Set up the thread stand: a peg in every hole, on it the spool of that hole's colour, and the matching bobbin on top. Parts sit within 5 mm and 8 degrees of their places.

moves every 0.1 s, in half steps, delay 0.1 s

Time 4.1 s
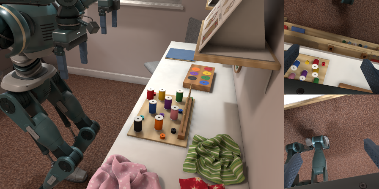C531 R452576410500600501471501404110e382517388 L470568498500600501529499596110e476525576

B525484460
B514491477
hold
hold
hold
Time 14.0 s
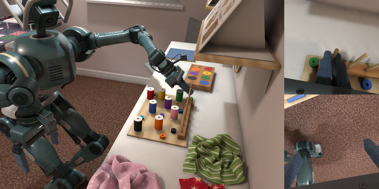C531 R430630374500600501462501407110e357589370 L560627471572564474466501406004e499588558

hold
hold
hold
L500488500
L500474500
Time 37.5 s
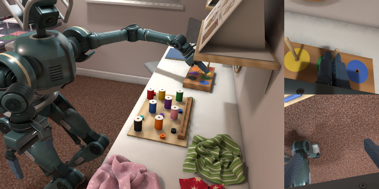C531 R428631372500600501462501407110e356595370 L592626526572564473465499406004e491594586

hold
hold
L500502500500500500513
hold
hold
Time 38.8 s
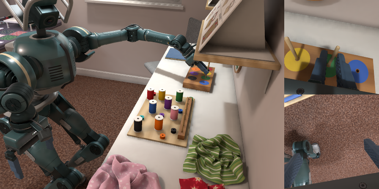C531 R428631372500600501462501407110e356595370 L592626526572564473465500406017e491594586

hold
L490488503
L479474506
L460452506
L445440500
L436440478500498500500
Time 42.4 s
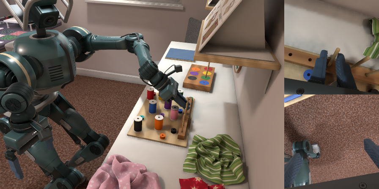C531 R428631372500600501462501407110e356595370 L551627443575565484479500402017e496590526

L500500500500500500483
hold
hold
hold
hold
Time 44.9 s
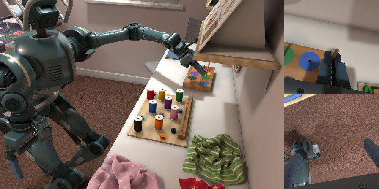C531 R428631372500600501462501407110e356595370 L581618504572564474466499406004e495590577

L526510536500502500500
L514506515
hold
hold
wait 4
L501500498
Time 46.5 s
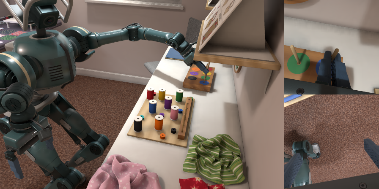C531 R428631372500600501462501407110e356595370 L586620511572564473465499406004e494591580

L500520500
L499524502
L500530500
L500520500
hold
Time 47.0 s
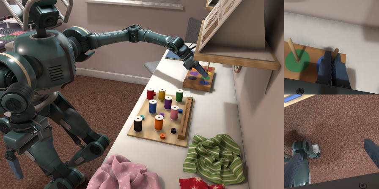C531 R428631372499600501462501407110e356595370 L586625511572564473465499406004e494594580

hold
hold
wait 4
L501500503500500500513
hold
L500502500
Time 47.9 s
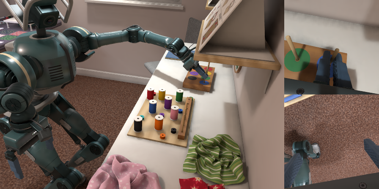C531 R428631372500600501462501407110e356595370 L586626511572564473465499406012e494594581

hold
hold
hold
L490486503
L477470507
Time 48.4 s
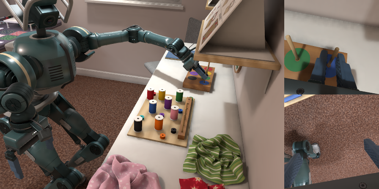C531 R428631372500600501462501407110e356595370 L586626511572564473465499406017e494594581

L451450509
L427444505502498501526
L406450491500496500500e477474537
L396468477500496500500
L391488465500496500500
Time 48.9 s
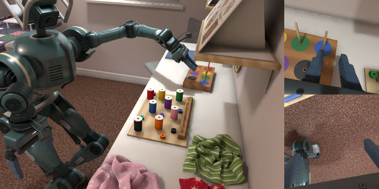C531 R428631372500600501462501407110e356595370 L569614511573564474467500406032e489590589

L394502458499494502500
L393508453499494502500
L394510451502494501500
L394512451502494501500e516482465
L396514450499494502500e520480454
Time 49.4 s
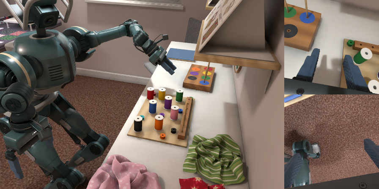C531 R428631372499600501462501407110e356595370 L541615500574564478471500404043e489588588

L397514448499494502500e524482441
L400516447499494502500e527484427
L402518446500494500500e528486412
L411518445500494500500e524486403
L442518453
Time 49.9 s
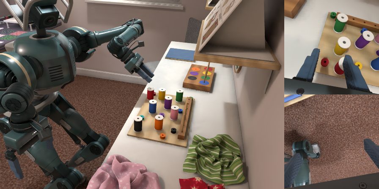C531 R428631372499600501462501407110e356595370 L514619487575564482477500403043e495583571

L472518465501498503500
L489512482
hold
hold
hold
L513510498
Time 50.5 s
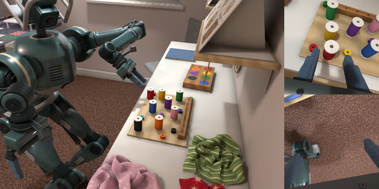C531 R428631372499600501462501407110e356595370 L508622481575564484479500402043e498582559

L527520496
L535528495
L534528493
L527524494
L518516498
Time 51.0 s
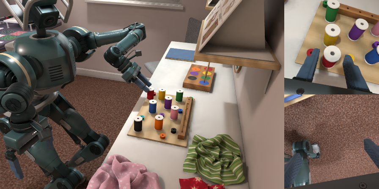C531 R428631372500600501462501407110e356595370 L514627480574565484479500402043e499586560

L509508499
L504504499
hold
hold
L501500498500500500484
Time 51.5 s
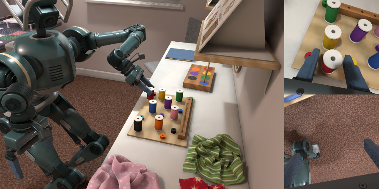C531 R428631372500600501462501407110e356595370 L517630479575565484478500402043e499587560

hold
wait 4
L500500500500500500494
hold
hold
L501484503
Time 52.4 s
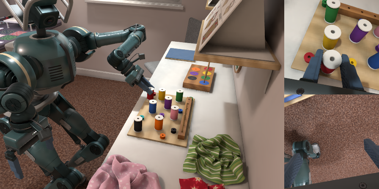C531 R428631372500600501462501407110e356595370 L517630479575565484478500402031e499587560

L504468506
L519456525
L536452548e483478562
L553456569e475484587
L560464579
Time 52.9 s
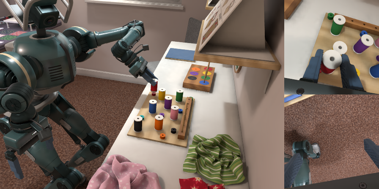C531 R428631372500600501462501407110e356595370 L522620486574565484478500402031e497584567

L564472585
L567476588501500498500
L570480587
L572480586e460510567
L574480580
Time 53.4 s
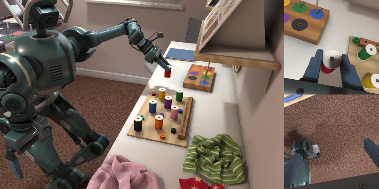C531 R428631372500600501462501407110e356595370 L540613508575564483478500402031e488586590

L577478579
L581480574
L585478573
L587478567
L588478564
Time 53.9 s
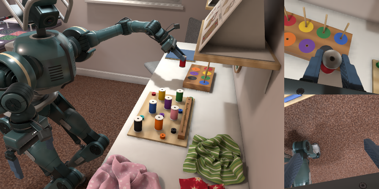C531 R428631372500600501462501407110e356595370 L561607528574565483478500402031e481589600

L591478560e508492488
L591480556e516488478
L594482553
L590488547
L571494533
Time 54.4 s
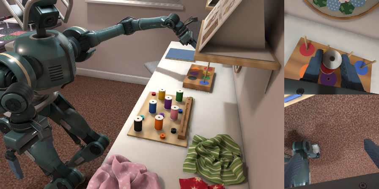C531 R428631372500600501462501407110e356595370 L586602544574565483478500402031e484587596

L547498516
L523500506
L506500500
hold
hold
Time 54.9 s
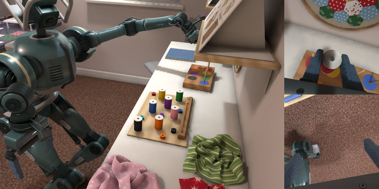C531 R428631372500600501462501407110e356595370 L594602547575564483478500402031e488587589

hold
L516500516
L530500531
L537502536
L531502532
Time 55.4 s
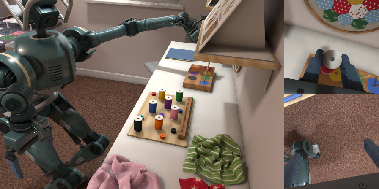C531 R428631372499600501462501407110e356595370 L598602551574565483478500402031e489587588

L521502520
L511504512
L505506504
L502506501
L500508500
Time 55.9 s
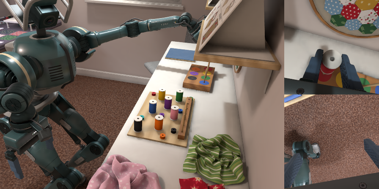C531 R428631372500600501462501407110e356595370 L603603555575564483478500402031e491587584

L500512500
L499526502
L500538500
L500552500
L498560499
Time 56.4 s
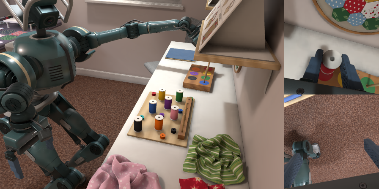C531 R428631372500600501462501407110e356595370 L603610555575564483478500402031e491589586

L499562502
L500554500
L500536500
L500518500
L500506500
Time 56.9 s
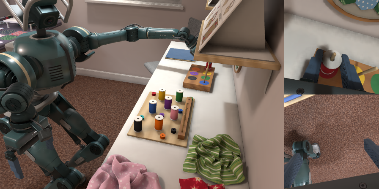C531 R428631372500600501462501407110e356595370 L603623555575564483478500402031e490595588

hold
hold
hold
hold
hold
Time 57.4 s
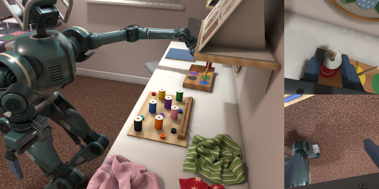C531 R428631372500600501462501407110e356595370 L603623555575564483478500402031e490595588

hold
hold
hold
L500500500500500500512
hold
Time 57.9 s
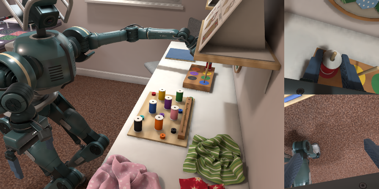C531 R428631372500600501462501407110e356595370 L603623555575564483478500402031e490595588

hold
hold
hold
hold
L490488503
L478474503
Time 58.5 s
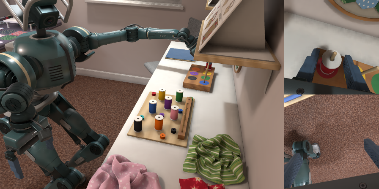C531 R428631372500600501462501407110e356595370 L603623555575564483478500402043e490595588

L458456500
L439446494500502500500
L422450476e462478549
L415464457500504500500
L415486440
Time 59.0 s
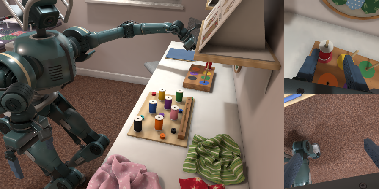C531 R428631372500600501462501407110e356595370 L590612553575564483477500403043e483592598

L420502431499504502500
L423510423499504502500
L425514422499504502500
L425514422500506500500
L425514422
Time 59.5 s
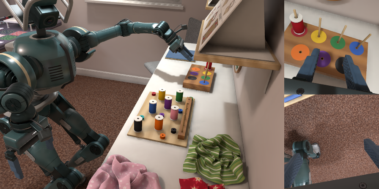C531 R428631372499600501462501407110e356595370 L569612536574564480474500403043e479591603

L429512423499504502500e514492484
L430512421499504502500e518488477
L428512419500506500500e522490472
L428514421e527492465
L428510421499504502500e530486455
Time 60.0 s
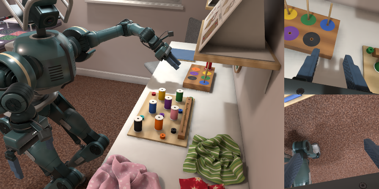C531 R428632372499600501462501407110e356595370 L549615515573564477470500404043e483590598

L428510419499504502500
L430510419500504500500
L430514419500506500500
L436514421
L445516425499504502500e529488421
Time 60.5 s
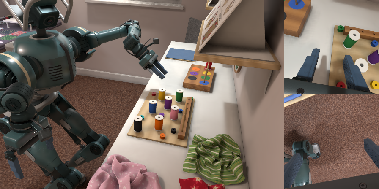C531 R428631372499600501462501407110e356595370 L530618494573564475467500406043e492587584

L465516442
L483512463500502500500
L496508482
hold
hold
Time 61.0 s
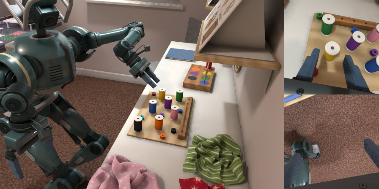C531 R428631372499600501462501407110e356595370 L522622481572564473465500406043e497586570

hold
L510512497
L522522493
L529530489
L529528489
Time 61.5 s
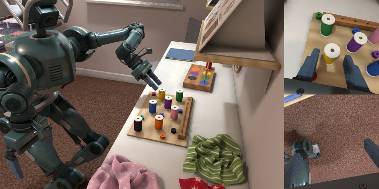C531 R428631372500600501462501407110e356595370 L525625479572564473465500406043e497587569

L522524491
L515516494
L510508497
L505504497
hold
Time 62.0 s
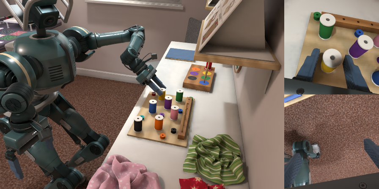C531 R428631372500600501462501407110e356595370 L529629478572564473465500406043e498591568

hold
L499500502500500500484
hold
L502500501
hold
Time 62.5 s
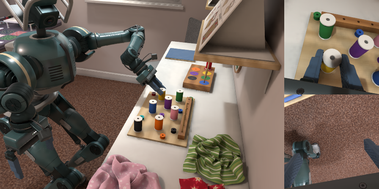C531 R428631372500600501462501407110e356595370 L529630478572564473465500406030e498591568

L500500500500500500495
hold
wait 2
L502484501
L506468506
L522452522e490474524
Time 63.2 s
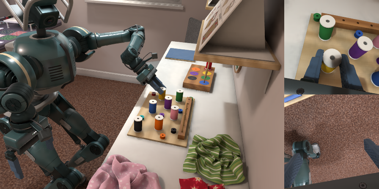C531 R428631372499600501462501407110e356595370 L530627478572564473465500406029e498590568

L542446544
L559450562
L569460572
L573466577
L573470577
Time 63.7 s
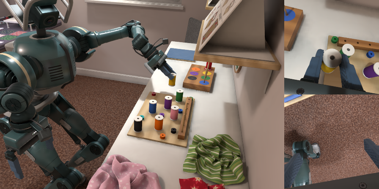C531 R428631372500600501462501407110e356595370 L543615492571565473465500406029e493587580

L577472579e476500545
L576472576e480498535
L577472579e482498530
L575474578
L576474581
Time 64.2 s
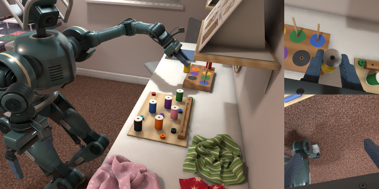C531 R428632372500600501462501407110e356595370 L564608512571565473465500406029e487587591

L576474576
L578476575501498498500
L575482565
L561490544
L545498524
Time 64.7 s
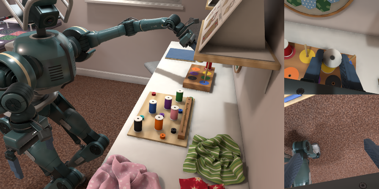C531 R428631372500600501462501407110e356595370 L583602531572564473465499406029e487588592

L523500508
hold
hold
hold
L516500514
L533500528
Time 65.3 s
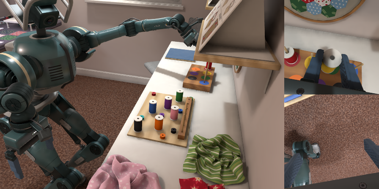C531 R428631372500600501462501407110e356595370 L588602533572564473465500406029e488588590

L540502532
L537502529
L523502518
L511504510
L505504504
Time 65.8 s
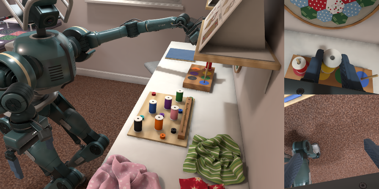C531 R428631372499600501462501407110e356595370 L596602540572564473465499406029e491588586

L502506501
L500508500
L500514500
L500526500
L500538500
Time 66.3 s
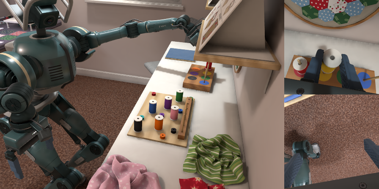C531 R428631372500600501462501407110e356595370 L597604540572564473465500406029e491589586

L499552502
L497560501
L498562499e499516508
L500554500e498510506
L500534500
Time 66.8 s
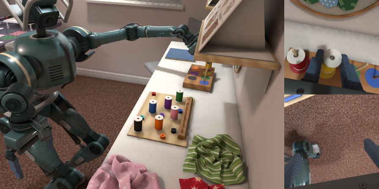C531 R428631372499600501462501407110e356595370 L597618540572564473465500406029e490594588

L500518500
L500506500
hold
hold
hold
L500500500500500500514
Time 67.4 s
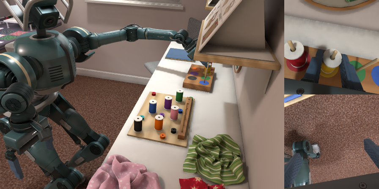C531 R428631372500600501462501407110e356595370 L597623540572564473465500406029e490595589

hold
hold
hold
hold
hold
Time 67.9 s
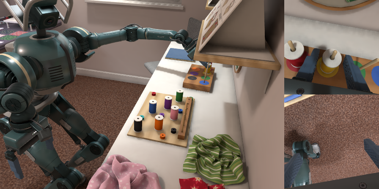C531 R428631372500600501462501407110e356595370 L597623540572564473465500406043e490595589

L491490501
L480476504
L461458504
L444450496500502500500
L431454473
